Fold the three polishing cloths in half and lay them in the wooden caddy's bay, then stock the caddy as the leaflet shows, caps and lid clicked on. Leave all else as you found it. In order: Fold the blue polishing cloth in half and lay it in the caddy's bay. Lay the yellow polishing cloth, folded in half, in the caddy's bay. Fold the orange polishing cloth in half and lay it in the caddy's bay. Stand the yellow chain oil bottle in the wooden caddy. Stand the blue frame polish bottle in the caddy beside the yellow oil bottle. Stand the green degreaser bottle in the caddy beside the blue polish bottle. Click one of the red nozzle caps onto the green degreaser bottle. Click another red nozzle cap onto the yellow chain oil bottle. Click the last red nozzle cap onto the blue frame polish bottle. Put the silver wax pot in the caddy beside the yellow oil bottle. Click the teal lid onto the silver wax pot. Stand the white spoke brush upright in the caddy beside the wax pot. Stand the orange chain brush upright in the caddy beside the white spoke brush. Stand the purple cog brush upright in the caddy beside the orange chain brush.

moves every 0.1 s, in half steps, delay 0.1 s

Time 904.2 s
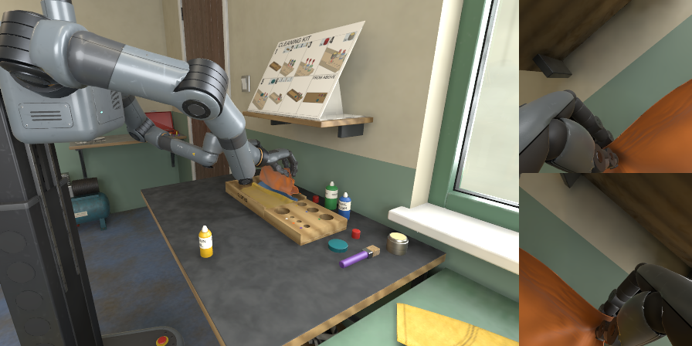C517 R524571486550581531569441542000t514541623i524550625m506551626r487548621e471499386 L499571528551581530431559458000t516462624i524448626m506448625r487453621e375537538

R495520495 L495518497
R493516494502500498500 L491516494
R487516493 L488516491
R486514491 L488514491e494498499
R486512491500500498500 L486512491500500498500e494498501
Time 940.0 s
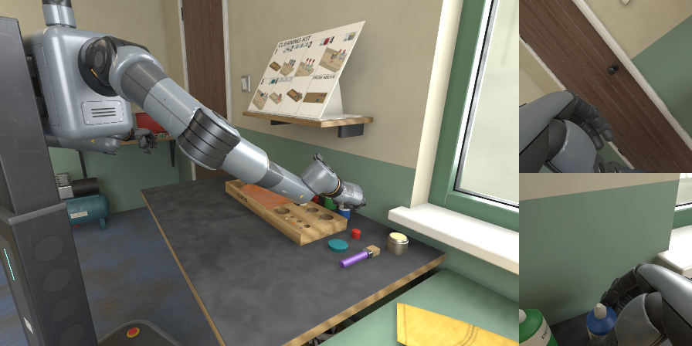C517 R568588457508575566599500488030t517522623i525569625m506569624r487540560e475521375 L375562555512586549479550416025t517474623i525433624m506433624r486433621e276528494

R498468500
R496460499r500501499
R490458498
R480464496
R468476495e489478473
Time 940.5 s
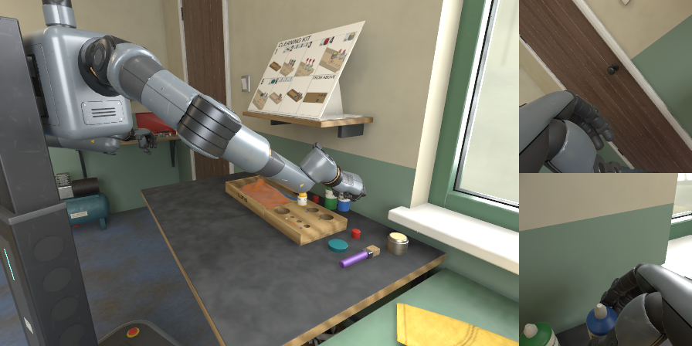C517 R567579457508575566599500488030t516522623i525569625m506569624r487542557e476515371 L375562556512586549479550416025t517474623i525433624m506433624r486433621e276528494

R458486495e481488472
R450492496e476498470
R446498497e471504472
R446500497e469508473
R447500497e468508475
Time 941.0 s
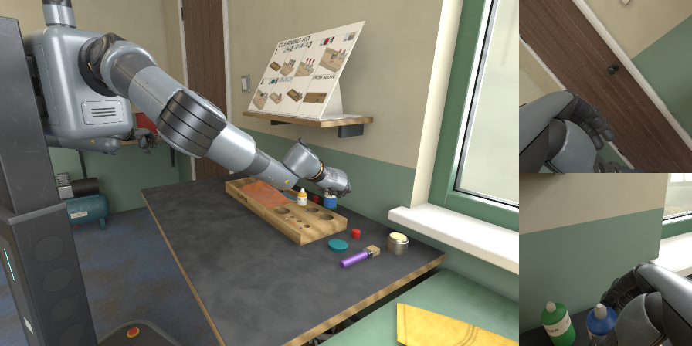C517 R554576456508575566599500488030t516522623i525569625m506569624r487542557e470512363 L375562555512586549479550416025t517474623i525433624m506433624r486433621e276528494

R454502496e473506480
R464502497e479506485
R472504496e484506490
R478504499e485506493
R484504499e491504496
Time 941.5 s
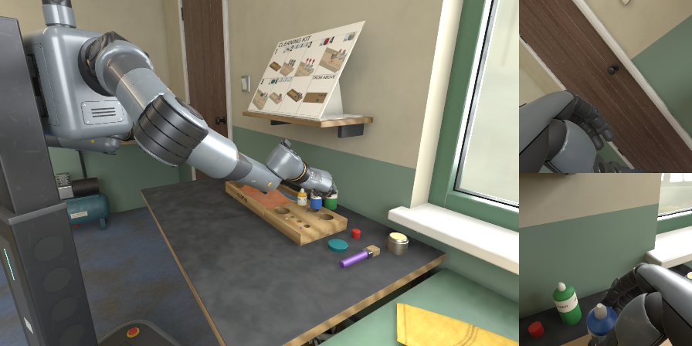C517 R543577455508575566599500488030t516522623i525569625m506569624r487542557e463514359 L375562556512586549479550416025t517474623i525433624m506433624r486433621e276528494

Re496502497
hold
hold
hold
R500500502
R498502502
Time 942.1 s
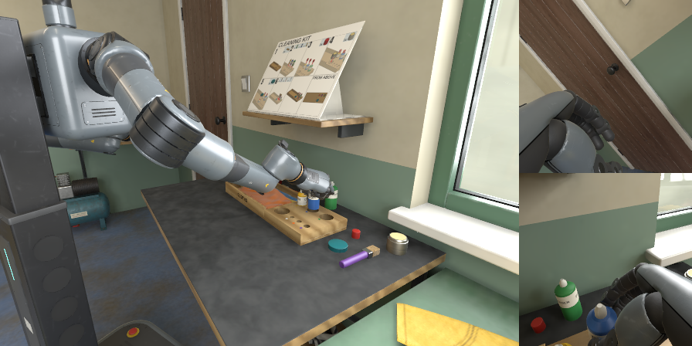C517 R542577455508575566599500488030t516522623i525569625m506569624r487542557e462515358 L375562555512586549479550416025t517474623i525433624m506433624r486433621e276528494

R498504502
R500504502
R500504502
R500506500
R500506500
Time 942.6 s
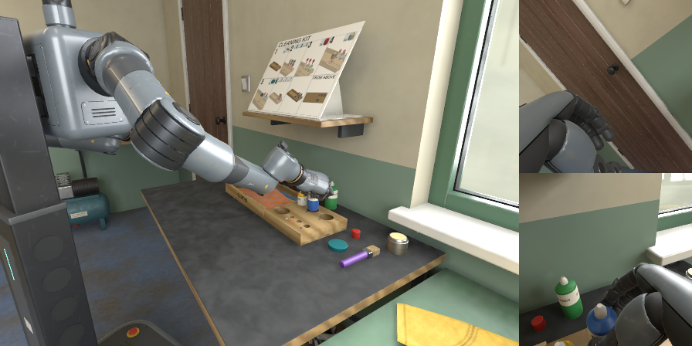C517 R542578456508575566599500488030t516522623i525569625m506569624r487542557e462516358 L375562555512586549479550416025t517474623i525433624m506433624r486433621e276528494

R500504500
R498504500
R498504500
R500506500
R500508502
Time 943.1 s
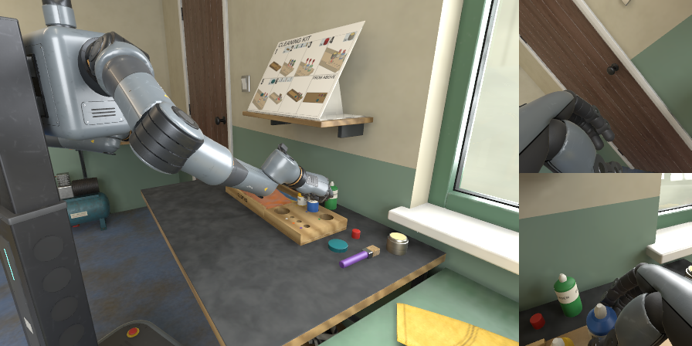C517 R542580455508575566599500488030t516522623i525569625m506569624r487542557e461518359 L375562555512586549479550416025t517474623i525433624m506433624r486433621e276528494

R500510500
R500512500
R498512500
R498510500
R500510500
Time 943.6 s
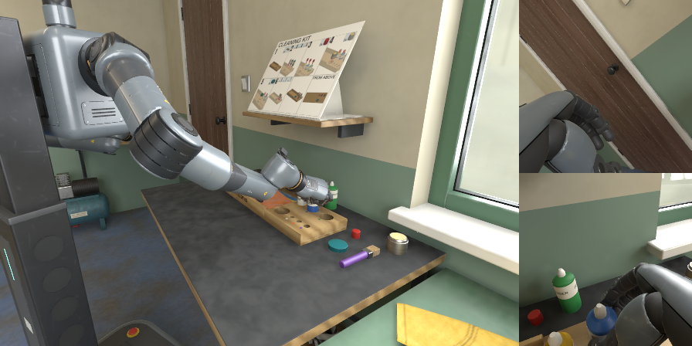C517 R541583455508575566599500488030t516522623i525569625m506569624r487542557e460520360 L375562555512586549479550416025t517474623i525433624m506433624r486433621e276528494

hold
R500504500
R500504500
hold
R500502500
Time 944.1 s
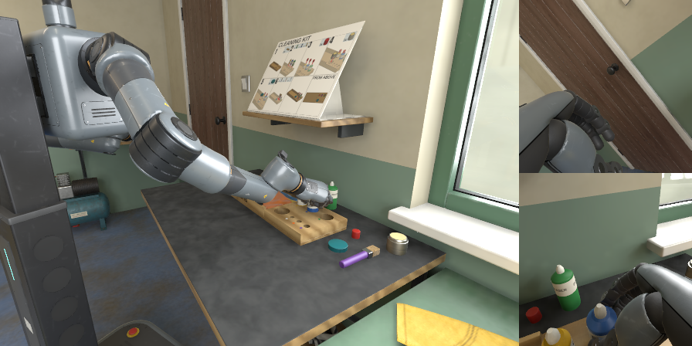C517 R542585455508575566599500488030t516522623i525569625m506569624r487542557e460522361 L375562555512586549479550416025t517474623i525433624m506433624r486433621e276528494

R500502500
R500502500
R500502500
R498504500
hold
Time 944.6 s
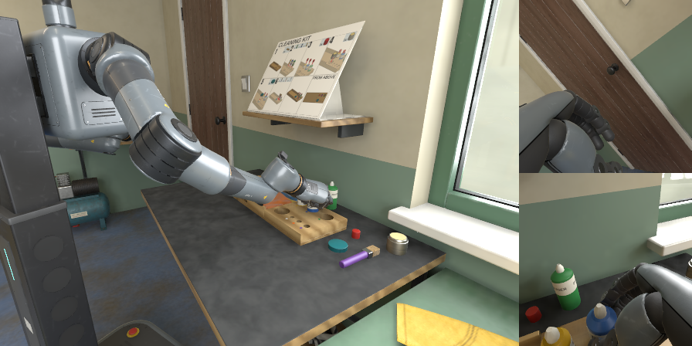C517 R542586456508575566599500488030t516523623i525569625m506569624r487542557e459522361 L375562555512586549479550416025t517474623i525433624m506433624r486433621e276528494

R500500500
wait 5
Rt502516496i499491498m500492498r500501499
Rt501507499i500496499m500497499
Rt500499500i500501500m500501500r500499500
Rt500499500m500501500r500499501
Rt500499500i500502500m500502500
Rt500498500i500502500m500502500
Rt500496500i500505500m500504500
Rt500490500i501510500m500509500r500499504
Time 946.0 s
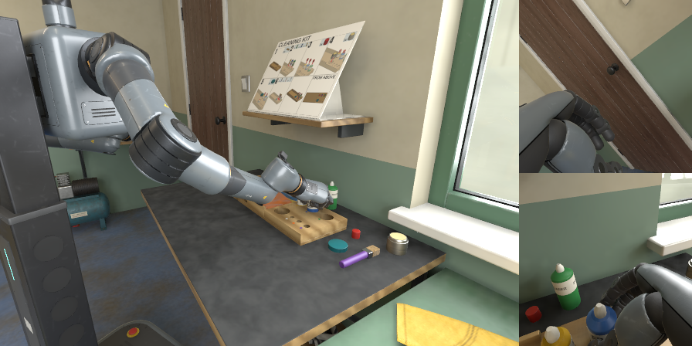C517 R542586456508575566599500488036t516520623i526572625m506572624r487542557e459522361 L375562555512586549479550416025t517474623i525433624m506433624r486433621e276528494

Rt500492500i501509500m500509500r500498506
Rt500495500r500498506
Rr500500505
hold
hold
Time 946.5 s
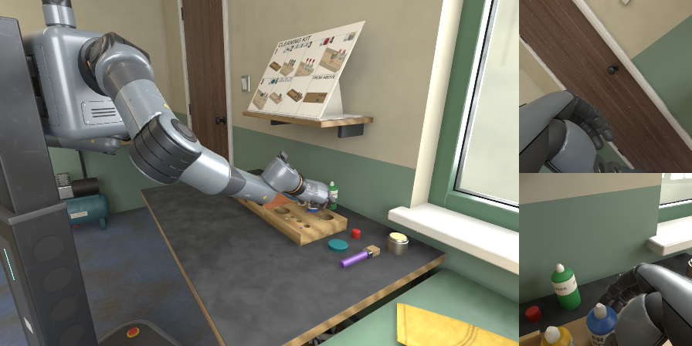C517 R542586456508575566599500488054t516511624i527581625m506582625r487540565e459523361 L375562555512586549479550416025t517474623i525433624m506433624r486433621e276528494

Rr500500501
hold
Rr500500501
hold
R498498498t500499500i500502500m500502500
R498488489t500498500i500503500m500503500
R498476479
R497468473
R498468471
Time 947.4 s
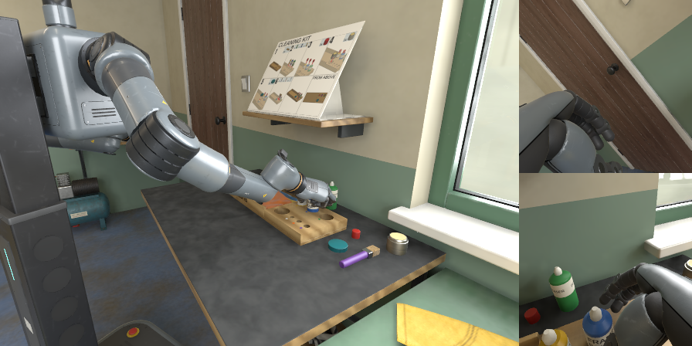C517 R541583453508575566599500488058t516510624i527584625m506584624r487540567e459520359 L375562556512586549479550416025t517474623i525433624m506433624r486433621e276528494

R510472473500502500500
R523476478
R537478481500504500500
R548482485
R551486498500504500500
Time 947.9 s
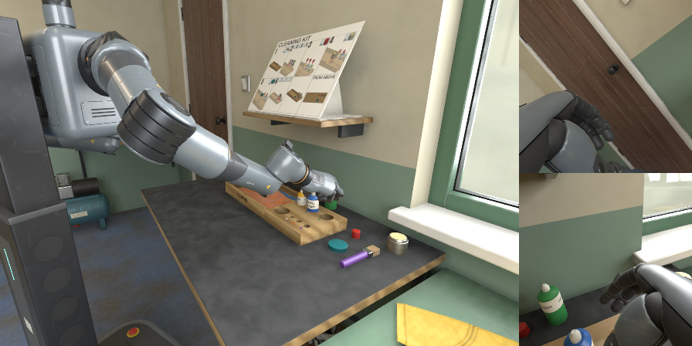C517 R546576446509575566599500486059t516509624i527584625m506585624r487540567e460512355 L375562555512586549479550416025t517474623i525433624m506433624r486433621e276528494

R548492514500506500500e532496523
R543496529500508500500e534506532
R539498541500508500500e535512538
R529502547e531516539
R518502551e527518538
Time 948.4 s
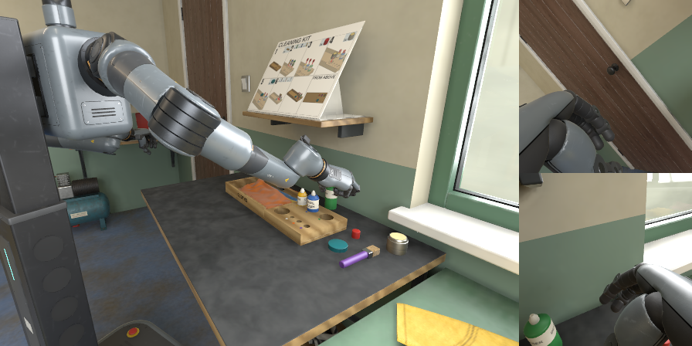C517 R559573451513574566598500481059t516509624i527584625m506585624r487540567e469512362 L375562555512586549479550416025t517474623i525433624m506433624r486433621e276528494

R507504555500502498500e521522537
R500506557e517526536
R496508556
R497510554
R499516545
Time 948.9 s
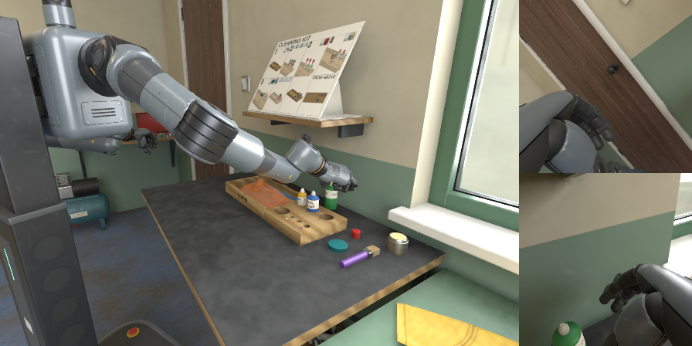C517 R561575466514574566598499480059t516509624i527584625m506585624r487540567e475518372 L375562555512586549479550416025t517474623i525433624m506433624r486433621e276528494

R501524535
R501526527
R501526523
R502524519
R501518516
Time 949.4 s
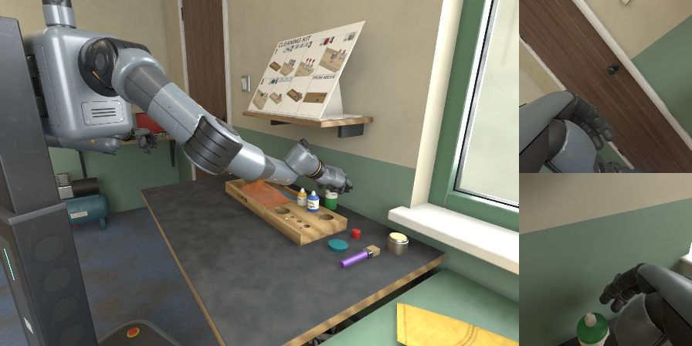C517 R561581476514574566598500479059t516509624i527584625m506585624r487540567e476525381 L375562555512586549479550416025t517474623i525433624m506433624r486433621e276528494

R501514513
R502512511
R501508506
hold
hold
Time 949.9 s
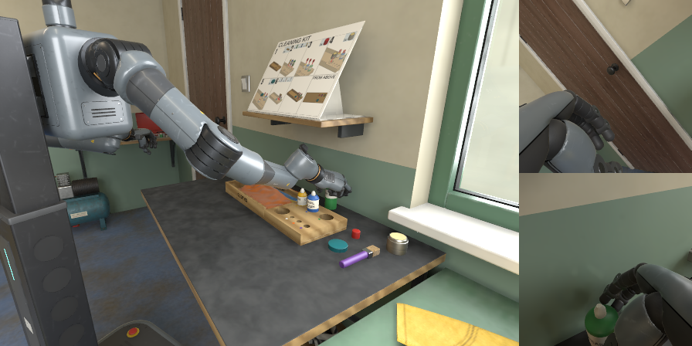C517 R562585479514574566598500479059t516509624i527584625m506585624r487540567e475529385 L375562556512586549479550416025t517474623i525433624m506433624r486433621e276528494

Rt501502500i500499500m500498500
Rt501506500i500495500m500495500
hold
Rt500505500i500495500m500495500
Rt500504500i500495500m500495500
Ri500495500m500495500
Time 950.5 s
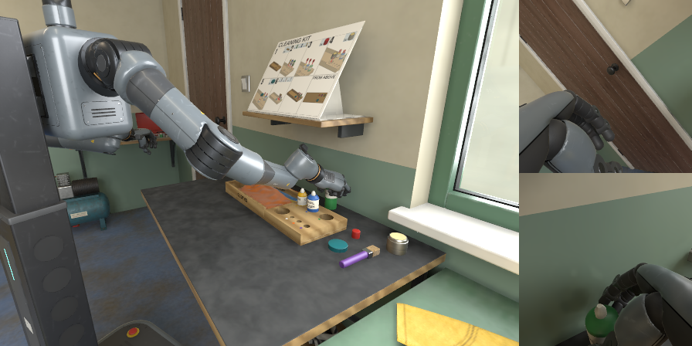C517 R562585479514574566598499479047t517515624i526579625m506579625r487540567e475529385 L375562556512586549479550416025t517474623i525433624m506433624r486433621e276528494

Rt500503500i499495500m500495500
Rt500504500i499494500m500495500
Ri499494500m500495500
Rt500501500i500498500m500499500
Rt500510499i500496499m500496499r500500498
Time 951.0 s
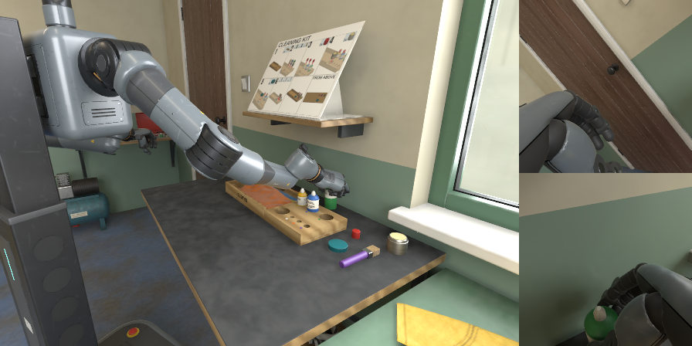C517 R562585479514574566598499479038t517518624i526572625m506573625r487540567e475529385 L375562555512586549479550416025t517474623i525433624m506433624r486433621e276528494

Rt501518497i499492498m500493498r500500497
Rt502521495i499490497m500491497
Rr500500497
Rt502521495i499488498m500488497r500500497
Rr500500497
Rr500500497
